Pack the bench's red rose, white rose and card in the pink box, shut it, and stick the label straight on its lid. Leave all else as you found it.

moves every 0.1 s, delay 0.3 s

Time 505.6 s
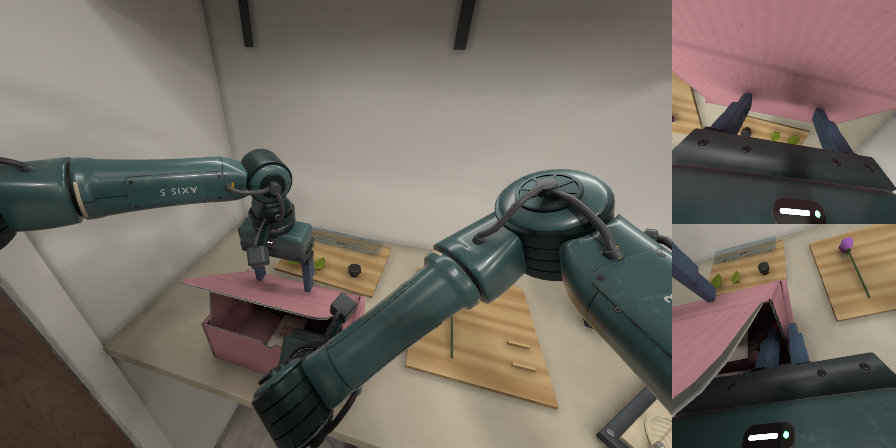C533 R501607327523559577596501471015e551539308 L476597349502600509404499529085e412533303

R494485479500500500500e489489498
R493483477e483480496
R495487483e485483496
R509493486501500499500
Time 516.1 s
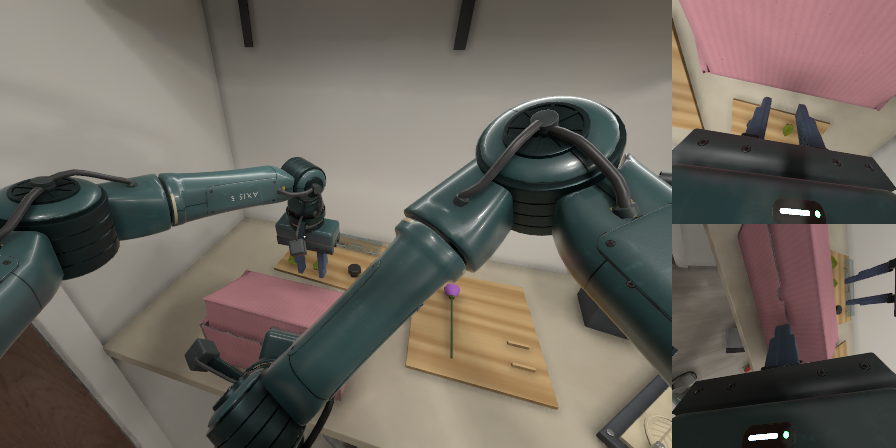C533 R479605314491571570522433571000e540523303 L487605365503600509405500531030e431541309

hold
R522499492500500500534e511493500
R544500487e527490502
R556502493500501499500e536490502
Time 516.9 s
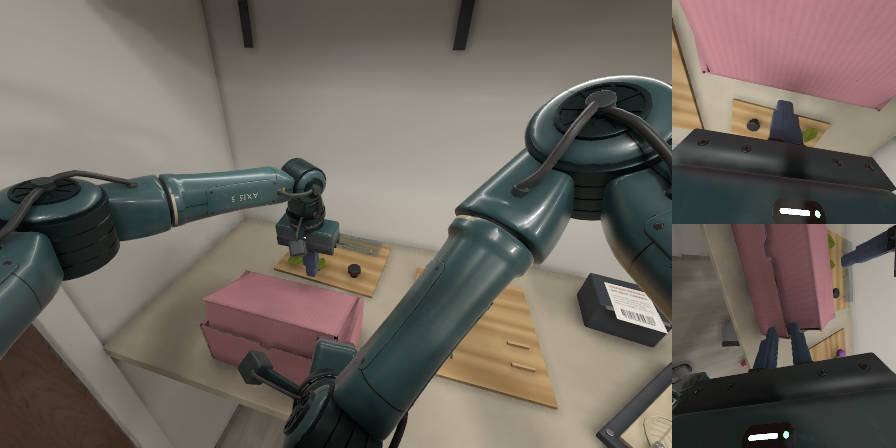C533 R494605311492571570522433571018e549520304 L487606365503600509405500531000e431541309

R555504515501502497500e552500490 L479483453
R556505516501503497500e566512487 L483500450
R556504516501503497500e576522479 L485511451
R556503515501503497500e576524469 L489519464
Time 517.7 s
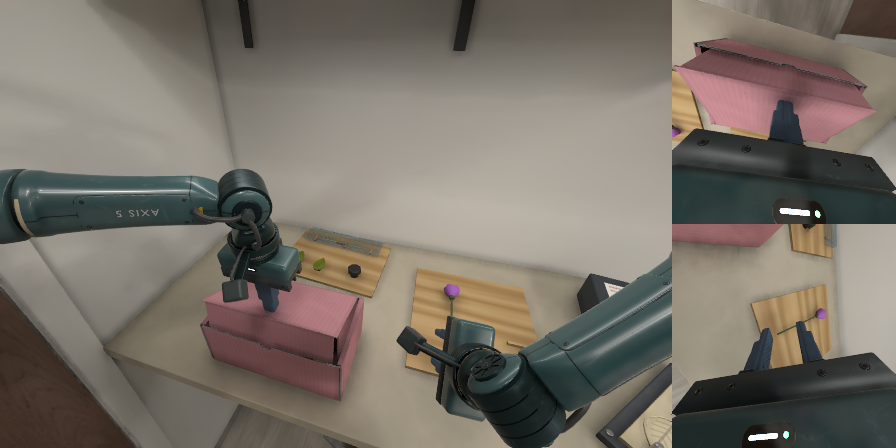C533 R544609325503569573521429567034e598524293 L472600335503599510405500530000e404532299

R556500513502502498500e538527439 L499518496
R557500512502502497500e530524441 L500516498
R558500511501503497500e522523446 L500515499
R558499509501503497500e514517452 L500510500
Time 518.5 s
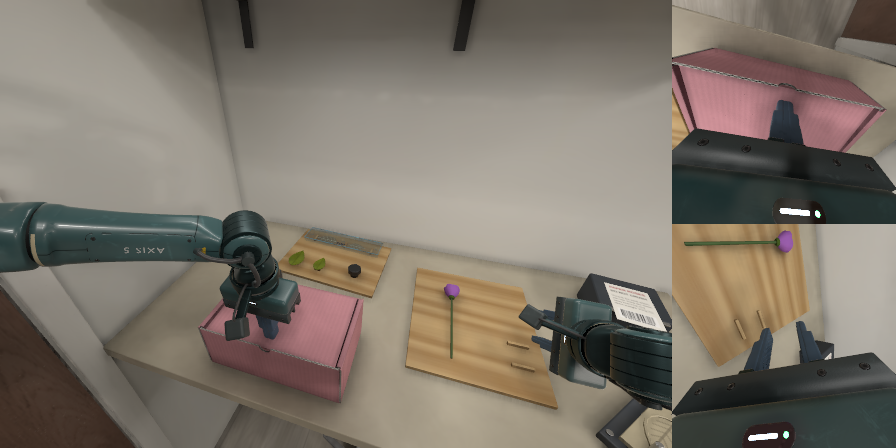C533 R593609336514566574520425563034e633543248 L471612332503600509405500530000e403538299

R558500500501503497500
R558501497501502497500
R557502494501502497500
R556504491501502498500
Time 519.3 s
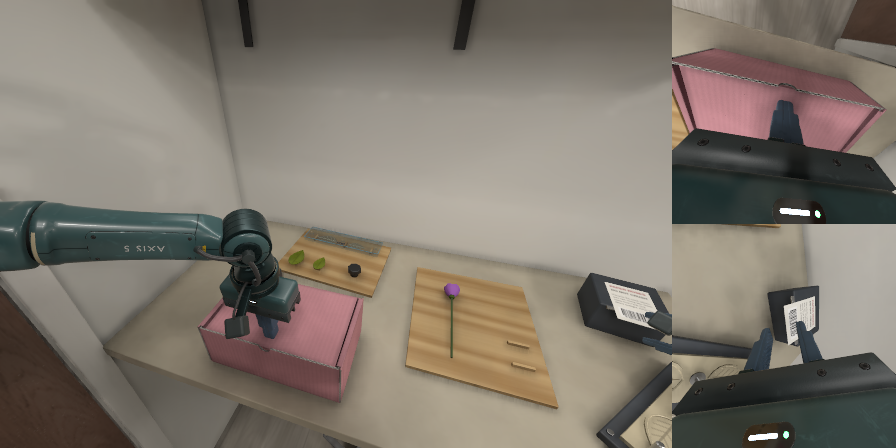C533 R639610336523562575518422559034e635547225 L471611332503600508405500530000e403538299

hold
R499501502500502500500 L500503502
R495502509500508500500 L503489510499500500500
R493503517500514500500 L506474521498500501500
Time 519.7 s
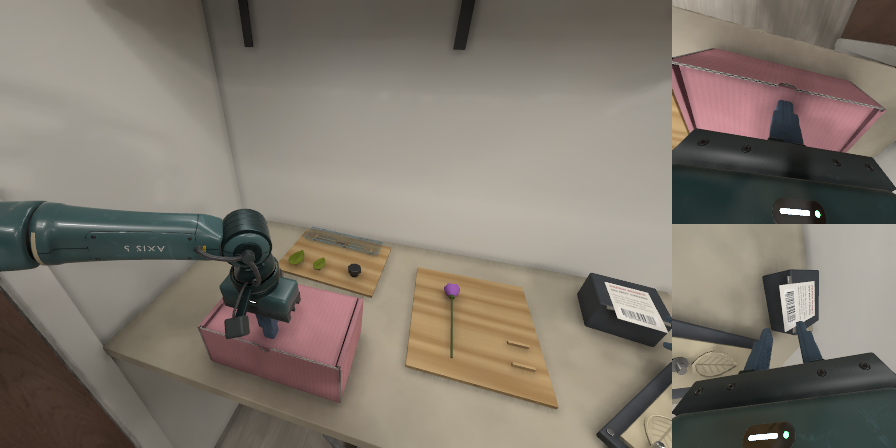C533 R648610334523562575518421559034e635547223 L471611332503600508405500530000e403538299

R497506521500512499500 L511465533497500501500
R503511519500506499500 L514466541496499501500
R507514518 L515467545496499501500
R508514516 L514470542497500501500
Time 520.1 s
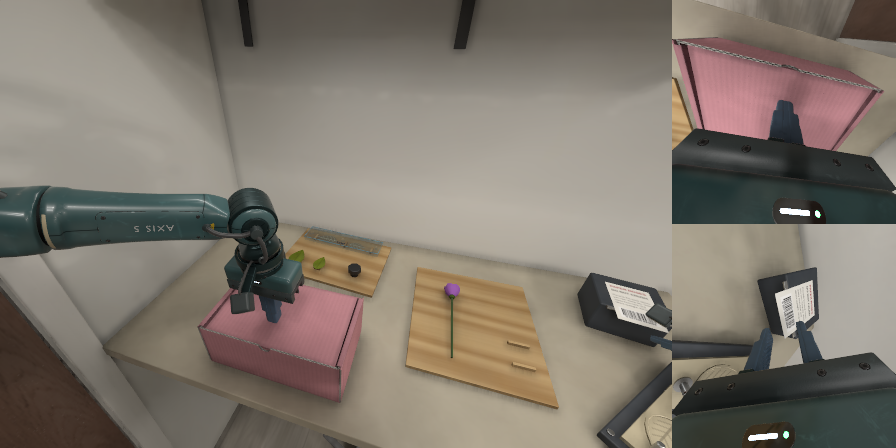C533 R646611338533562572526421556034e635547228 L473604338502600506405500530000e405536300

R506509510 L509481527498500501500
hold
hold
R499499500500500500466 L499500500
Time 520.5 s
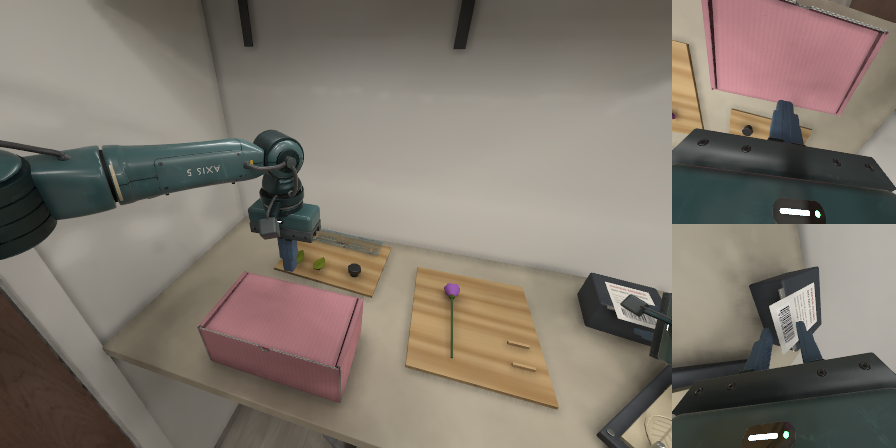C533 R648617346535562571527421555034e634546240 L478591355500600500404500529000e420533306

R500500500
hold
hold
hold
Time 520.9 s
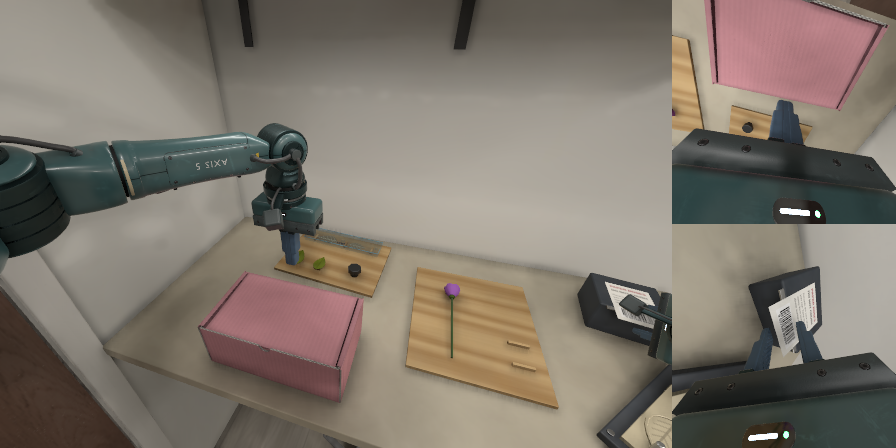C533 R648617346535562571527421555030e634546242 L479591356500600500404500529000e423532307

hold
R501503502
R502497504
R504487508
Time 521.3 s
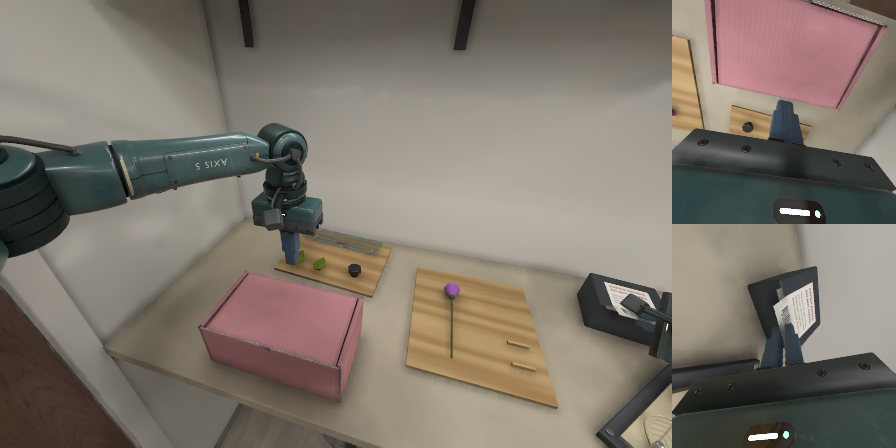C533 R649615346535561571527420554004e635546241 L479591357500600500404500529000e423532307

R505480511
R507469516
R509467519
R508465516
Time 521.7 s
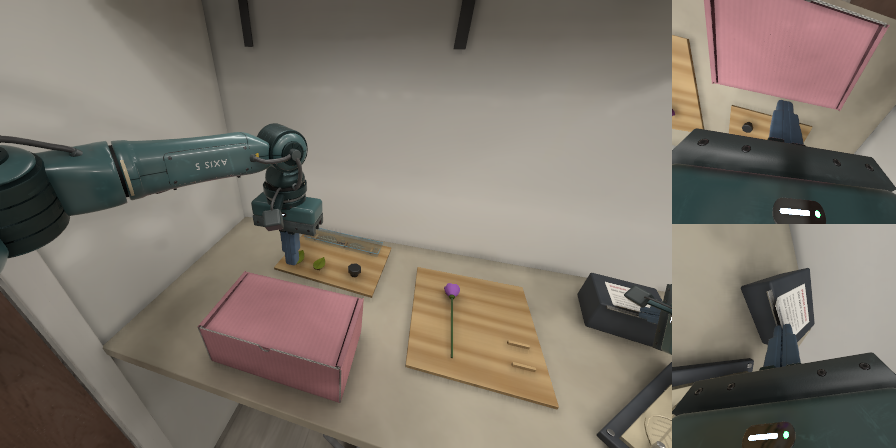C533 R649612347535562570528422556000e634545240 L479591356500600500404500529000e423532307

R505458510
R501458503
R500472499
hold
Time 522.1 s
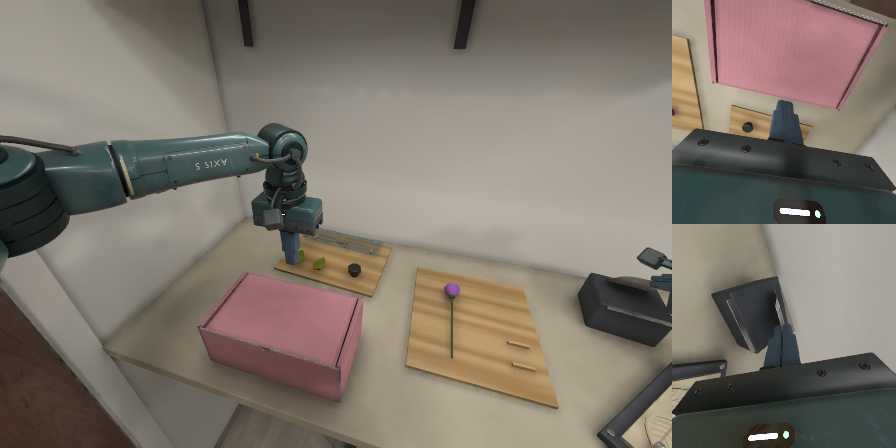C533 R652599353535562571527421555000e634544242 L479591356500600500404500529000e423532306

hold
hold
hold
hold
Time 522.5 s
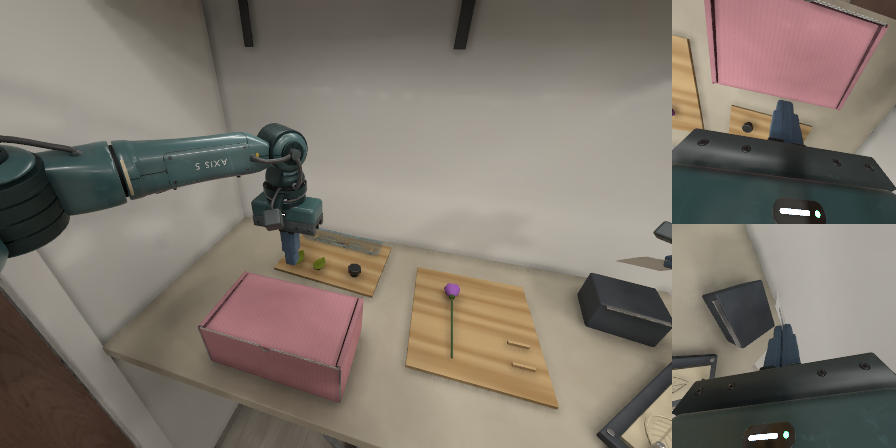C533 R652587354535562571527421556000e634543240 L479591356500600500404500529000e423532307

R478495501
R455489501500499500500
R444488500499499500500
R443491498499499501500
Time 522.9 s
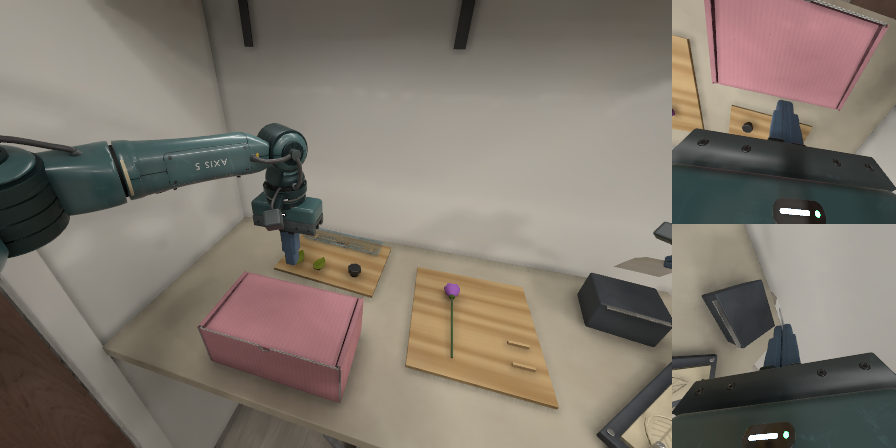C533 R652587354535562570527421555000e634543240 L479591356500600500404500529000e423532306

R444493498499498501500
R444494497
R445495497499499500500
R444496497499498500500e494491524
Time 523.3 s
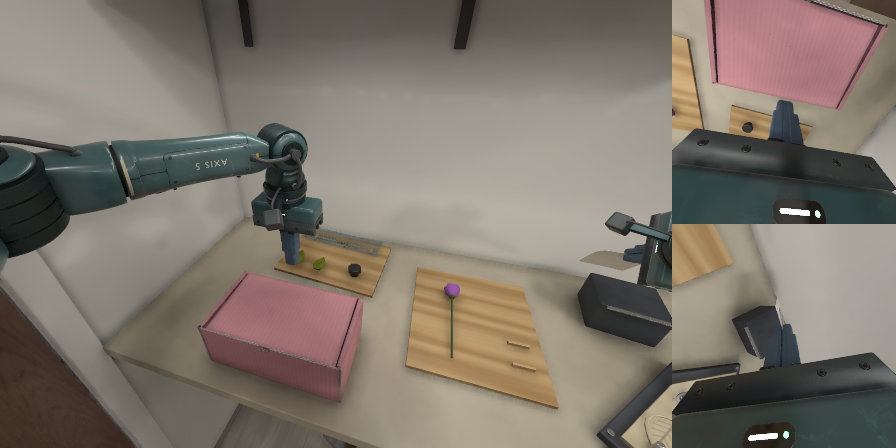C533 R628583353533563571527422557000e634542242 L479591356500600500404500529000e423532306

R444497497499498501500e491489529
R443497496499498501500
R443499495
R445500495499499500500
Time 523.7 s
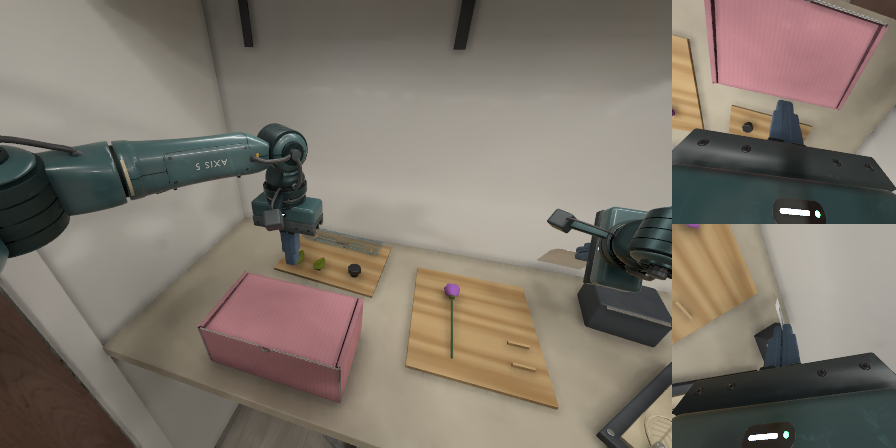C533 R605581351532563571525423558000e632540250 L479591356500600500404500529000e423532306

R444500495499498500500e479490539
R445500496499498501500e474490540
R445501495e470492541
R444503495498499501500e466492541
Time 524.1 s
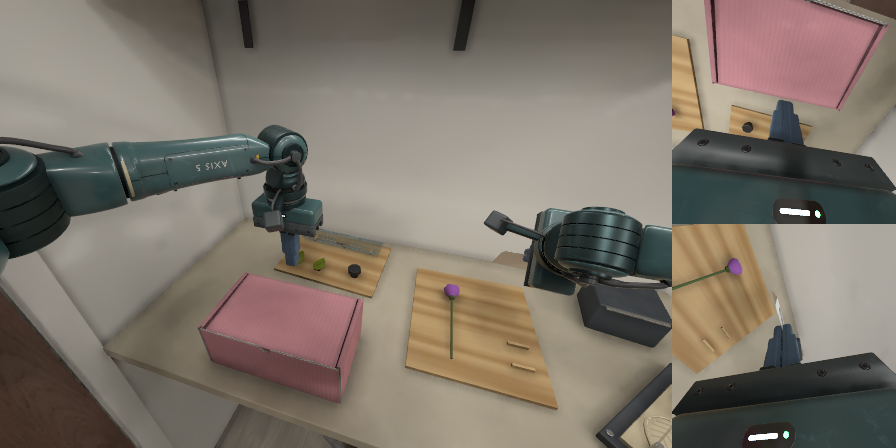C533 R580581349530564570525424560000e626537265 L479591356500600500404500529000e423532307

R444502495499498500500
R444502495499498500500
R444503494
R444504495499498501500
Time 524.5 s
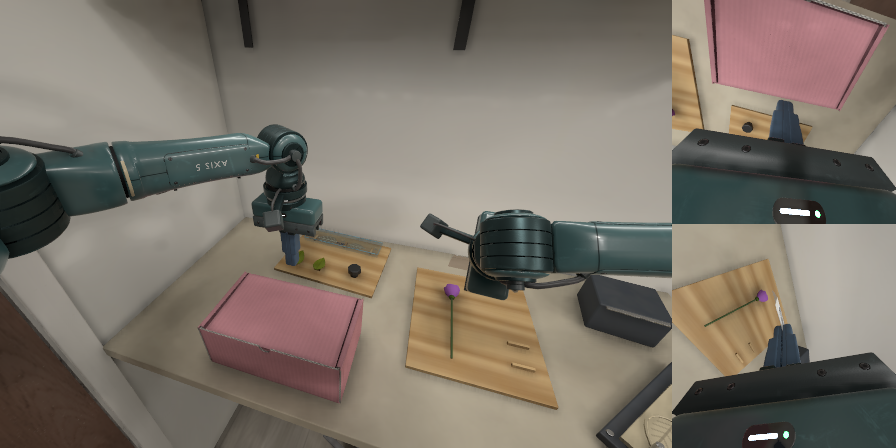C533 R557581347528566570524425561000e614533282 L479591356500600500404500529000e423532307

R444505495
R444505495499498500500e448501524
R445505495499498500500e447500519
R445505495
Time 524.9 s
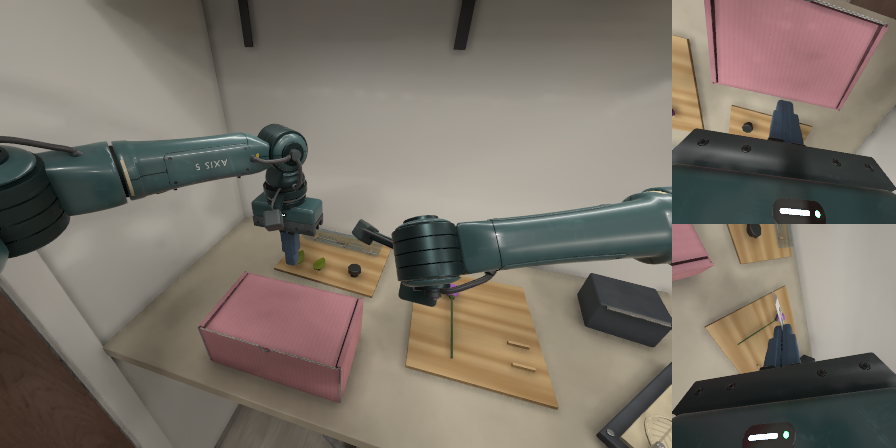C533 R533583344526567570523426563000e595532297 L479591356500600500404500529000e423532306

R445506495499499501500
R444507496499498501500
R444507496
R444507497500498500500
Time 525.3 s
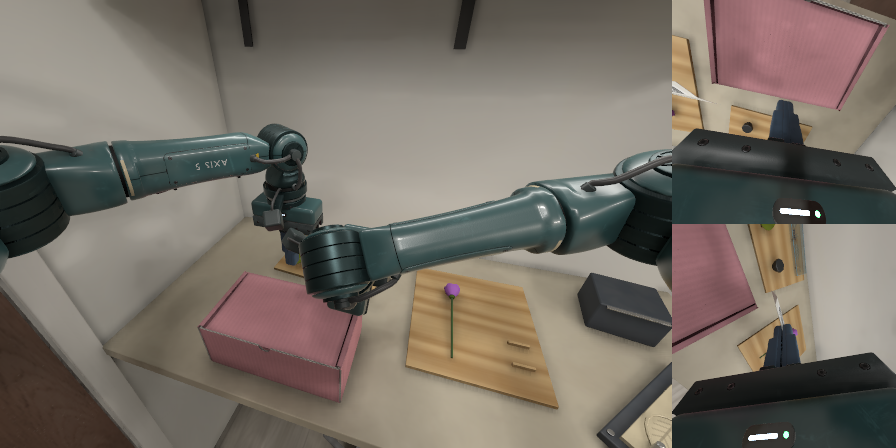C533 R512584342525568569522426564000e573533306 L479591356500600500404500529000e423532307

R445507499500498501500
R449507501499498501500
R467505501
hold
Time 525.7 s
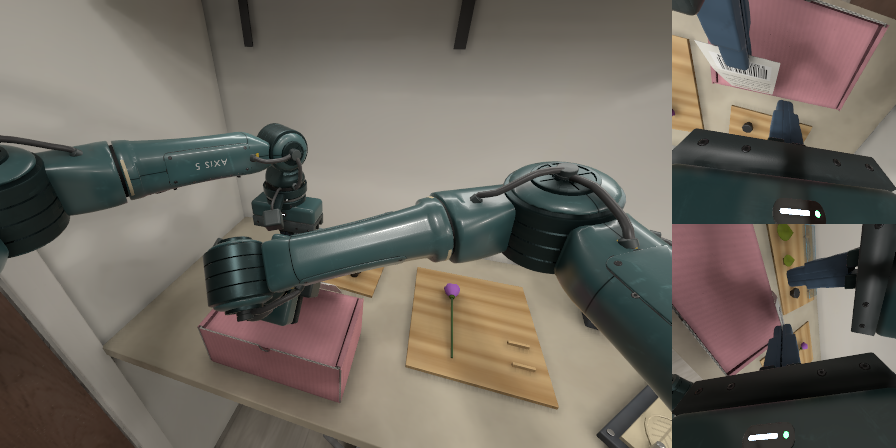C533 R485588340523569569521428566000e550536307 L479591356500600500404500529000e423532307

hold
hold
hold
hold
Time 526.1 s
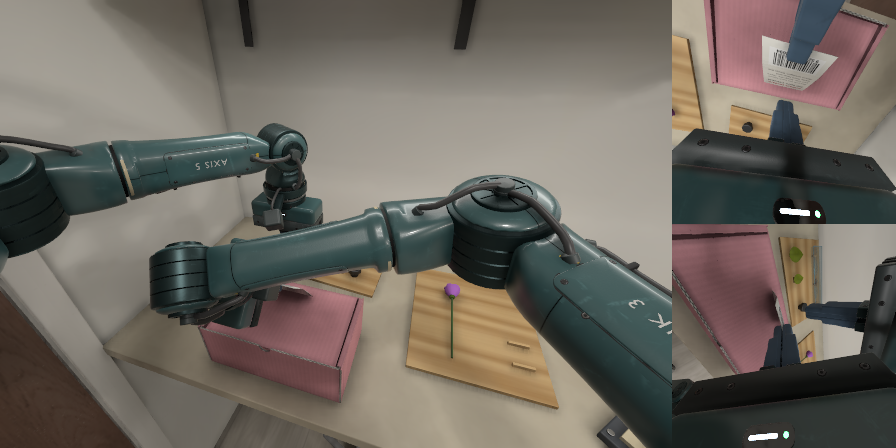C533 R474590339522570568520428567000e536539305 L479591356500600500404500529000e423532307

R499505498
R498510495
R497515492
R497516491 L500502500
R498517490 L499512497
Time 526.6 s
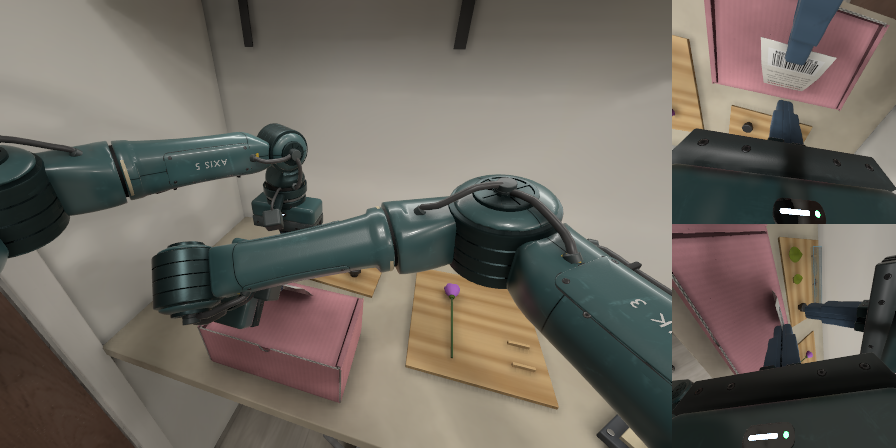C533 R474590339521570568520428567000e536539305 L479591356500600500404500529000e423532307

R497516491 L498524494
R497517491 L497531492
R498516493 L497532492
R499514495 L498529494
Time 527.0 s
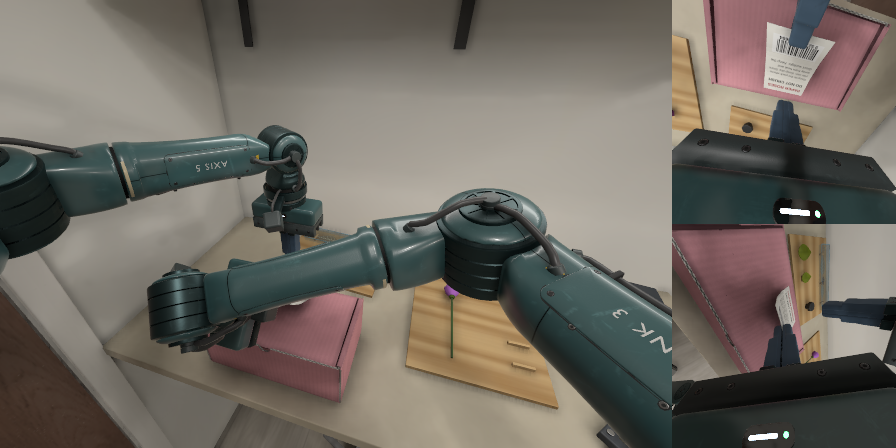C533 R472597336521570569520428567000e535542305 L479593356500600500404500529000e422533307

R499513496 L499524496
L499518497
R499502499500499500500 L500512499
L500507500
